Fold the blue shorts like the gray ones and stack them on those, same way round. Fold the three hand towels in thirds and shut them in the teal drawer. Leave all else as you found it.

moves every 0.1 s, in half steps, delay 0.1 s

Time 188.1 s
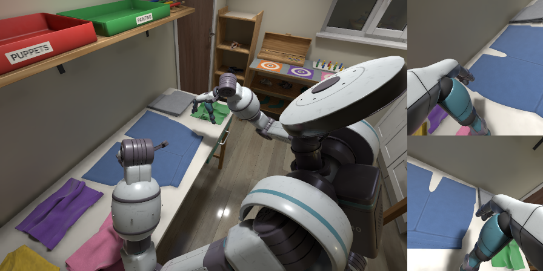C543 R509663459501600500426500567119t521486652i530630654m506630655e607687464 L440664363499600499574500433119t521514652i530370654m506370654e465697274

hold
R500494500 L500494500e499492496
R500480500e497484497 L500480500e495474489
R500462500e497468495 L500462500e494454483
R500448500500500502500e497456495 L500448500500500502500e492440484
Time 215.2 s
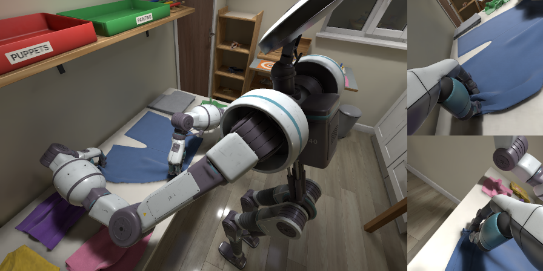C543 R478703396500600500466500406000t524553651i533571654m506569653e564677492 L373709400501600501472502404017t522459652i530422654m506421654e451664312

L500510500t501493499i500506499m500503500
Lt502479493i500515495m500508497
Lt504470488i500520492m500511495
Lt503473488i500517493m500510496
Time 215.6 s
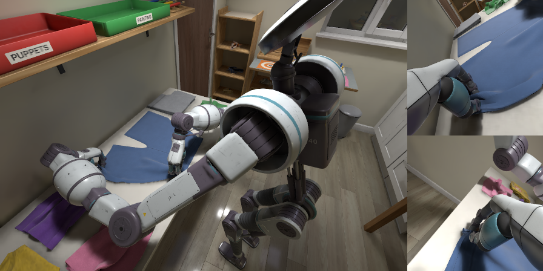C543 R478703396500600500466500406000t524553651i533571654m506569653e564678492 L373709400501600501472502404003t522450650i530429652m506426652e451664312

L500506500
Lt503475489i499517493
L498508500t503475489m500509497
L498508500t503474489i498518493
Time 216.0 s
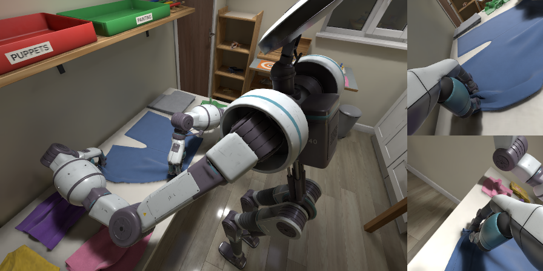C543 R478703396500600501466500406000t524553651i533571654m506569653e564677492 L373709400501600502472502404001t523450650i531429652m506427652e451664312

L500508502
Lt503474488i499519492m501509496
L498510500t503473488i500520492m501510497
L498510500
hold
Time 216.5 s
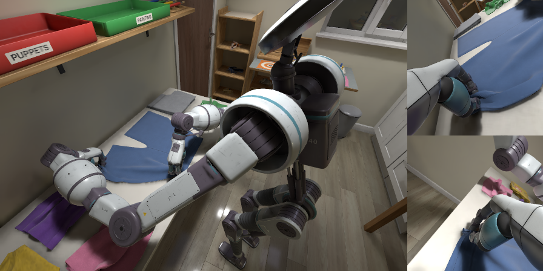C543 R478703396500600501466500406000t524553651i533571654m506569653e564677492 L373709400501600502472502404001t522450650i529429653m506428653e451664312

Li500521492m501510496
Lt503472487
hold
Lt503471487i499521491
hold
L500506500
R498500500 L501496504m500510496
R497498503 L502480510499502502500
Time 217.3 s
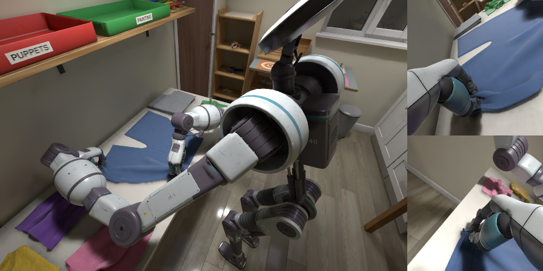C543 R478703396500600501466500406000t524553651i533571654m506569653e564678492 L374708400501600501472502404001t522450651i528429654m506428653e451664312

R497494505 L506460515499502504500
R500490506 L509448520500502506500i501522491
R502490508498500500500 L512448522500502506500t504470487m501510496
R502490508 L511450526499502504500
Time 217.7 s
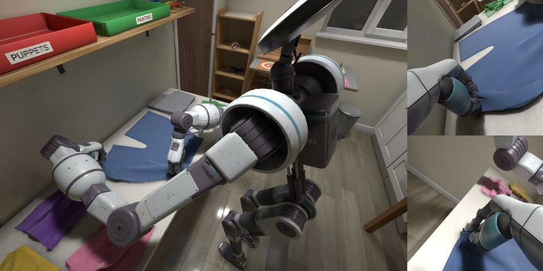C543 R477701397500600500466500406000t524553651i533571654m506569653e564677493 L375700404497600501471500404001t523450651i530429654m506429653e450662312

R502488510498500500500 L510452531499502504500t503470486m500511495
R503484514496500501500 L511454534500502506500t502469485i497523490
R506482517 L513456536500502506500
R509480518496500501500 L514456540500502506500m501511495
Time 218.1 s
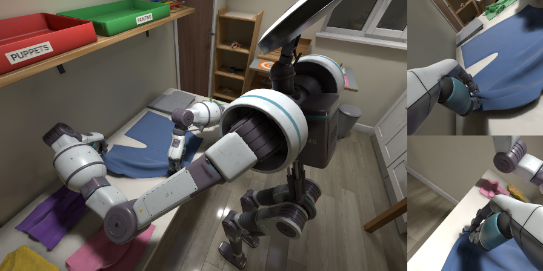C543 R478698399499600498466498406000t524553651i533571654m506569653e566676495 L377690411493600500470498405000t522450651i528428654m505429654e448660314

R507476521 L513456542500502506500
R508478523496500501500 L515458544499502504500
R508478523496500501500 L513460544499502504500
R510480522 L513462544500502506500
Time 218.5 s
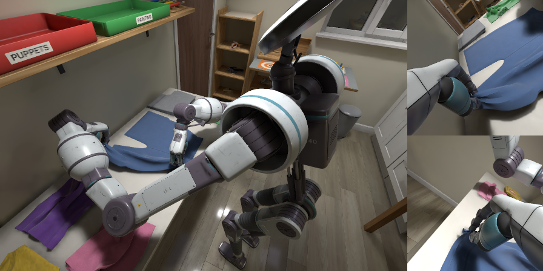C543 R480693404498600495466495406000t524553651i533571654m506569653e569675498 L380681420489599500468496405000t521450651i527428654m505430654e445658319

R508480523498500500500 L514466546500502506500
R510482522496500501500 L516468546500502506500
R508484523496500501500 L516470547498502507500
R508486523494502501500 L516472547498504507500
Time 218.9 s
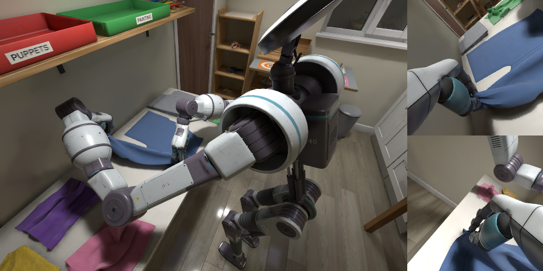C543 R481689408497600493466493406000t524553651i533571654m506569653e572673502 L383674429484599499467493406000t522450651i527428654m505430654e443657326

R508488525494502501500 L515472550498504507500
R510490524494500501500 L517474549498502507500
R510488522497500503500 L517474551496502507500
R510490524497500503500 L519476551495502505500
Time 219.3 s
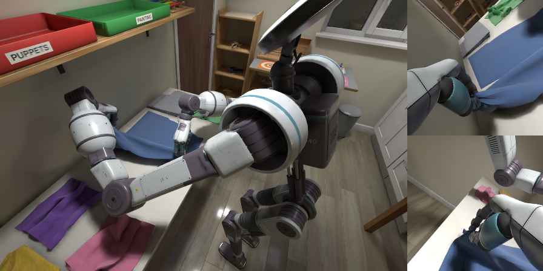C543 R483686413495599490465489407000t524553651i533571654m506569653e577673505 L386668440479598497466490407000t522450651i527428654m505430654e441655334

R510490524494500501500 L518478553497502505500
R509492527494502501500 L518480553498502507500
R509492529494502501500 L518482555498502507500
R511492526 L518482553498502507500
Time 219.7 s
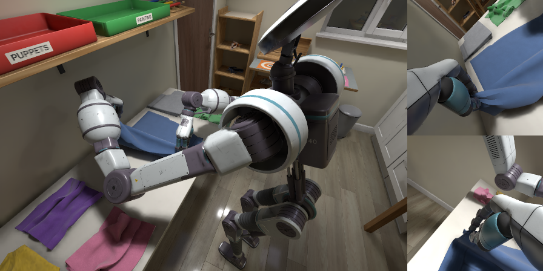C543 R485684418494599486465484408000t524553651i533571654m506569653e583672507 L390664451475597495465486407000t522450651i527428654m505430654e439653343

R507494521496500501500 L515486542497502505500
R505498511 L511492526m501511495
R501500506 L503496512
L501500504500500502500
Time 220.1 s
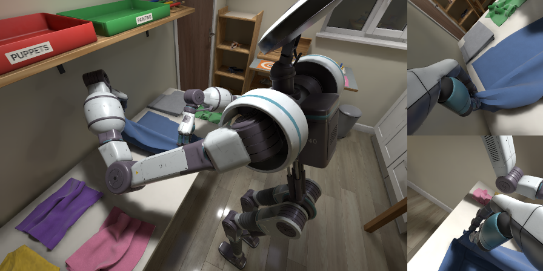C543 R486684422493598484465483408000t524553651i533571654m506569653e586672509 L392662457473596493464484408000t522450651i527428654m505430653e439652349

hold
hold
hold
hold
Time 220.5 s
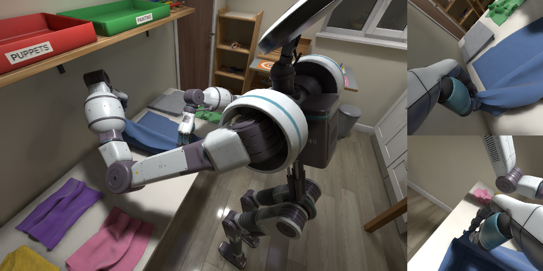C543 R486684422493598484465483408000t524553651i533571654m506569653e586672509 L392662457472596493465483408000t522450651i527428654m506430653e439652349

hold
hold
hold
hold
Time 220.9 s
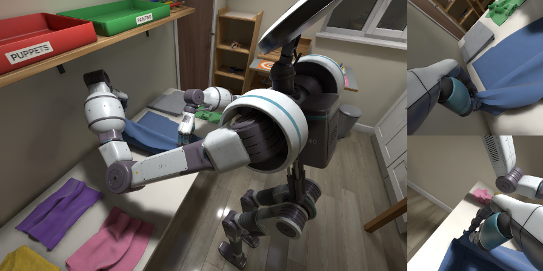C543 R486684422493598484465483408000t524553651i533571654m506569653e586672509 L392662457472596493465483408000t522450651i527428654m506430653e439652349

hold
hold
hold
hold
hold
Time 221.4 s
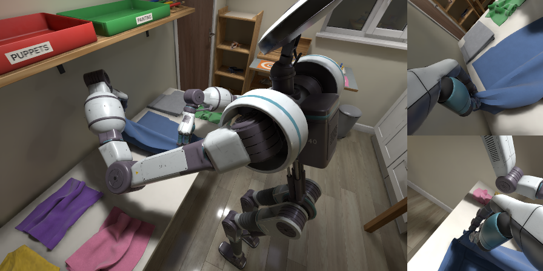C543 R486684422493598484465483408000t524553651i533571654m506569653e586672509 L392662457472596493465483408000t522450651i527428654m506430653e439652349

hold
hold
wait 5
R503502505498500500500 L503504512498500500500
R505506511 L506508525
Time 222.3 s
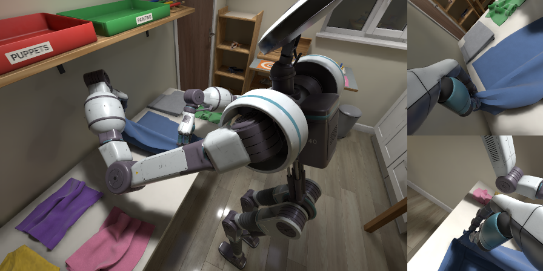C543 R486684422493598484465483408000t524553651i533571654m506569653e587672509 L392662457472596493465483408000t522450651i527428654m506430653e439652350

R509510520496502501500 L512516538497502503500
R510510524495502503500 L514520546497500503500
R511512526 L517524551497500503500
R509512527496500501500 L517522549495500503500
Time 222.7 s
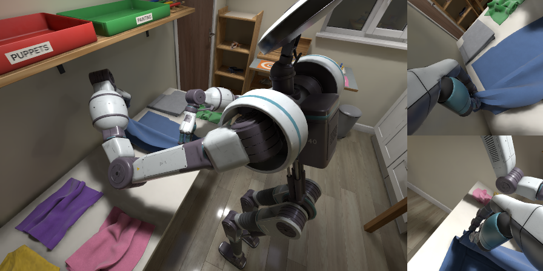C543 R488685425492598482464480409000t524553651i533571654m506569653e591673510 L394665464472595491464481408000t522450651i527428654m506430653e439653355

R508512525494500501500 L517522549
R510514524494500501500 L514526548497500505500
R510514524496502501500 L516528547497500505500
R510514524496502501500 L516526546495502505500
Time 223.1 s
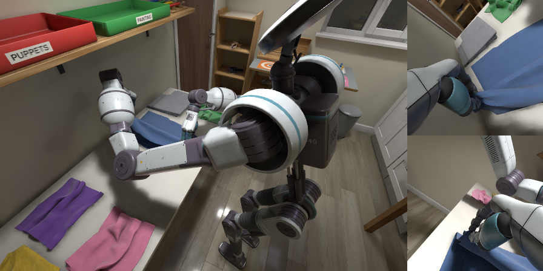C543 R490688430490597478464476410000t524553651i533571654m506569653e598673511 L397671474470595489465478409000t522450651i527428654m506430653e441653364

R510514524495500503500 L516526546
R508514525495500503500 L514528546497500503500
R508514523496500501500 L516530546497500503500
R510516522496500501500 L514530546497500503500
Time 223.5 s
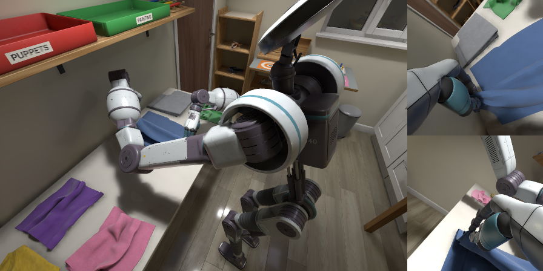C543 R492691435488596475464473411000t524553651i533571654m506569653e604674511 L400676483468594486465474410000t522450651i527428654m506430654e443654372

R510516522496500501500 L515532544497502503500
R507516521496500501500 L515532544497502503500
R507514521496500501500 L515532542
R507516521 L513534542499500502500
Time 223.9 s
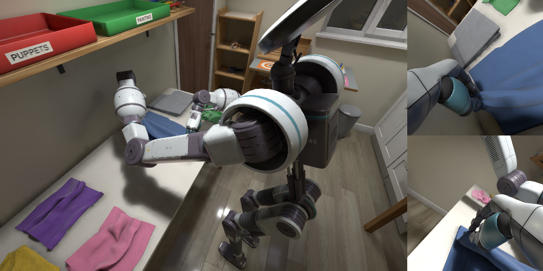C543 R493694440488595472464470412000t524553651i533571654m506569653e609674511 L403683493466593483465471411000t522450651i527428654m506430654e446654380

R508518523497500503500 L512536540497500503500
R507518521 L515536542496502501500
R510520522496500501500 L514538540497502503500
R509518520 L514538538497502503500
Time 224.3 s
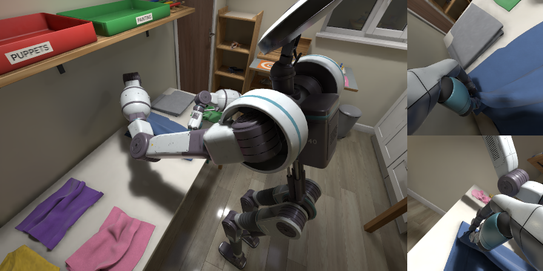C543 R495698444486595470465467412000t524553650i533571654m506569653e614674511 L406691501466592481464468412000t522450651i527428654m506430654e449654388

R509522520498500500500 L513540536
R509522518 L511538534
R508520515 L511534526
R505516511 L506524517
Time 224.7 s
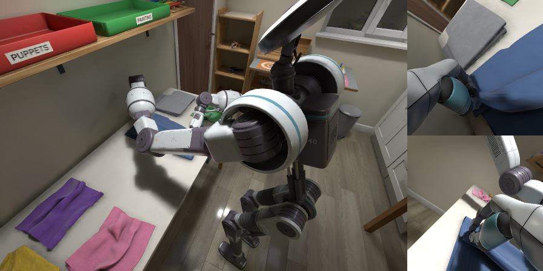C543 R497702448486594469465466413000t524553650i533571654m506569653e618675511 L409699509465591479464466413000t522450652i527428654m506430654e453654396

L504510507
hold
hold
L498500500
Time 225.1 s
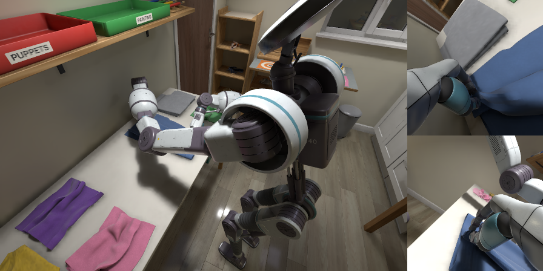C543 R497704450486594469465466413000t524553650i533571654m506569653e619675510 L410702511464591479464466413000t522450652i527428654m506430654e455654398

R502500500t502527487 Lt504469486
Rt501521491i496482493m500493497 L500500502t503475490i502519493m501508497
R502500501502500500500t501518493i496484494m500494497 L500500502502500500500t502479492i502517494m501507497
R501500504504500499500t500514495i497486495m500495498 L501500504504500499500t502483493i502514495m501506497
R501500506503500497500t500504499i499492498m500499500 L501498504506500499500t500493498i502508498m500503499
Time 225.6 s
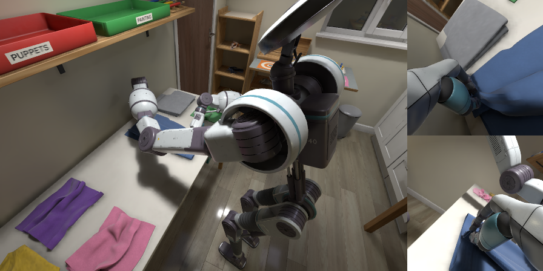C543 R497704450486594470465467413000t522553651i531572655m505569653e619674511 L410702511465591480464467413001t522450652i528429654m506429654e455655397

R501500506503500497500t499491502i499501500m500505501 L503498505505500497500t499506501i501499500m500497500
R501500506505500497500t499492502i499499500m500502501 L503500505505500497500t498505501i501500500m499499500
R503500505506500499500t499488502i499503500m501505501 L503500505t498508501i500495500m500496500
R501500506506500499500t500495501i500501500m500501500 L503500505506500499500t499504500i500498500m500499500
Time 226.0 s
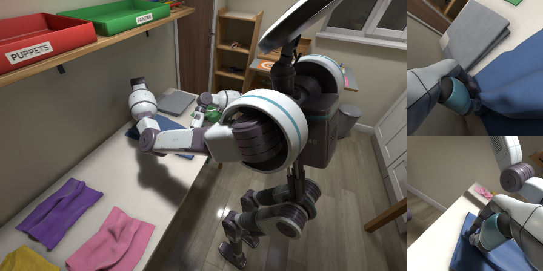C543 R498704452488596473464470411005t521546653i530572655m505572654e618673512 L410702512466593484463471411006t522455653i530429654m506428654e455656397

R501500506506500499500t500495500i500504500m500504500 L503500505506500499500t500505500i500496500m500496500
R501500506505500497500t500501500i500500499m500500499 L503502503506500499500t500501500i500499500m500499500
R501500506505500497500t500497500i500503500m500503500 L501500504505500497500t500503500i500496500m500496500
R501500506t500499500i500501500m500501500 L501500506505500497500t500501500i500499500m500499500
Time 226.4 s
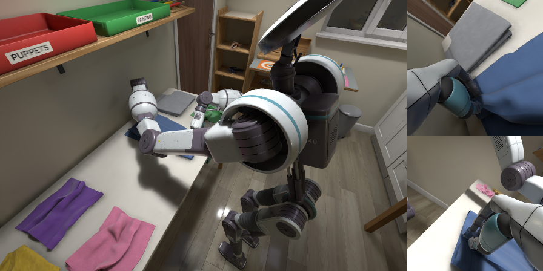C543 R498704453489597476464474411013t521541653i530575655m506575654e618672513 L411702513467594487463474411014t521460653i530425654m506425654e455657396

R501500506504500499500t500496500i500504500m500504500 L503500505t500504500i500496500m500496500
R503500505506500499500t500499500i500501500m500501500 L505500505504500499500t500501500i500499500m500499500
R501498504506500499500t500497500i500504500m500504500 L503498505506500499500t500504500i500496500m500496500
R500500502t500494500i500506500m500506500 Lt500506500i500494500m500494500
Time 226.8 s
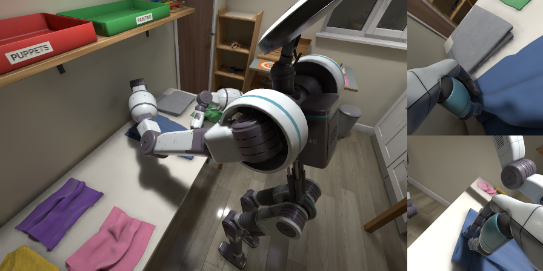C543 R499704454491598480463478410018t521538653i530577654m506577654e617671514 L412702515469595490463478410020t521462653i530422654m506422654e456658395

R500500502501500498500t500491500i500509500m500509500 Lt500510500i500491500m500491500
Rt500489500i500511500m500511500 Lt500510500i500490500m500490500
hold
hold
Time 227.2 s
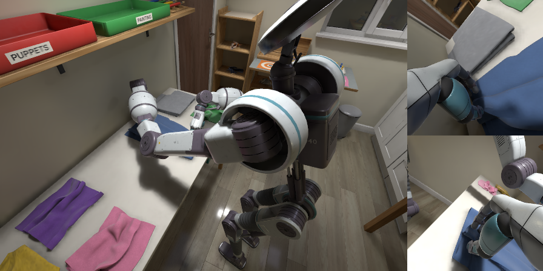C543 R499704455492598481463479409035t521530653i530586654m506586654e617671514 L412702515469595491463480409038t521471653i530413654m506413654e456658395

hold
R498504499504500499500 L502504500505500497500
R498508500510500498500 L502508500513500493500
R496510501513500495500 L501514498518500489500
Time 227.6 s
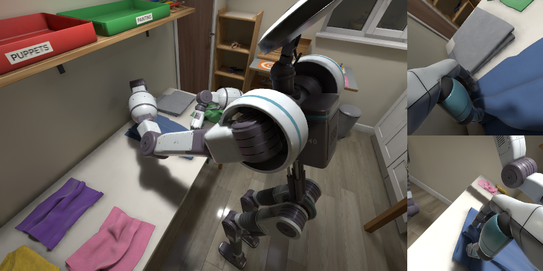C543 R499705455492598483463481409044t521526653i530591654m506591654e616671514 L412702515471595494463482409045t521474653i530409654m506409654e456660394

R497510503517500494500 L501512498521500486500
R497510505518500491500e476484512 L504510499523500486500
R500506506518500491500 L504508501525498485500
R499502511515500494500 L505504503525500485500
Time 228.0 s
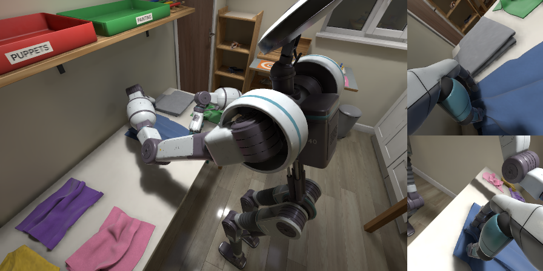C543 R499707456497600493462492408044t521526653i530591654m506591654e612669516 L413705515479598506462498408045t521474653i530409654m506409654e458664390

R501502512513500495500 L506504507526500487500
R505500519511500495500 L509498512526500489500
R506498523509500496500 L513496517526500489500t501500500
R509498529509500496500 L514494523526500487500
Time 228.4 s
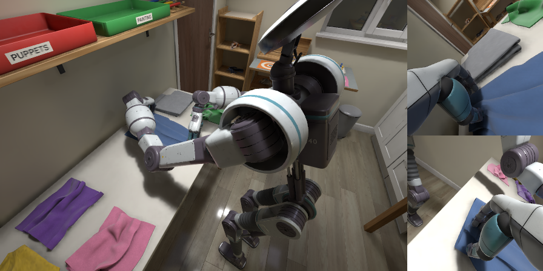C543 R499707460501600504462504407044t521526653i530591655m506591654e609666518 L415705518489596526463520409045t521475653i530409654m506409654e462672385

R510498531507500496500 L517496525524500488500
R511500534 L518500529515500494500
R511500536502500500500 L517500533506500499500
R512500538 L517500535
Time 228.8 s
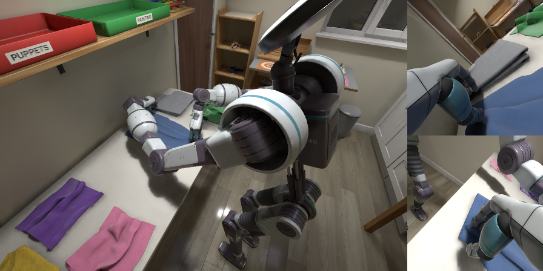C543 R501707466503600507462508408045t521526653i530591655m506591654e612663520 L419704524495592539464535413045t521475653i530409654m506409654e466674388

R512502538 L517500533
R513502534i500499500 L516500529
R511500528 L512498524
R510494522 L513494519
